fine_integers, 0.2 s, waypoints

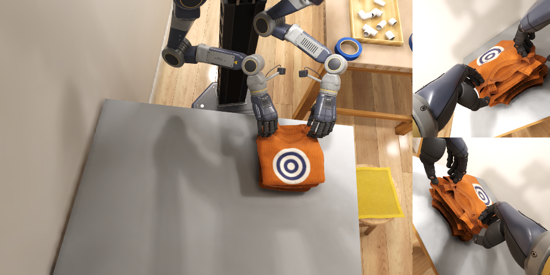R 375 24 868, 29 -3 -96, 92 29 27, 37, tips 15 20 124, 21 73 125, 4 73 125, -12 73 122, -28 76 109. L 398 184 868, 26 -18 -95, -93 22 -30, 38, tips 15 -21 124, 21 -73 125, 4 -73 125, -13 -73 121, -28 -76 109. Base. Camera 818 -230 1890, -39 3 -92, 11 99 -1
37458,2373,86829,17219,23139,2197,3744,1477,2050,12402,2086,7291,12514,409,7296,12491,-1247,7329,12166,-2753,7569,10931,39845,18450,86850,-18422,23782,-4611,3764,1522,-2062,12425,2123,-7339,12546,402,-7315,12512,-1287,-7326,12128,-2783,-7582,10902,0,0,0

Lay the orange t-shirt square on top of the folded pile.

37460,2381,86877,17220,23138,2197,3756,1462,1973,12427,2089,7283,12517,412,7282,12493,-1244,7337,12162,-2702,7584,10891,39847,18458,86995,-18425,23794,-4599,3796,1519,-2011,12424,2124,-7368,12534,381,-7366,12499,-1283,-7304,12141,-2798,-7508,10943,9,-2,-1
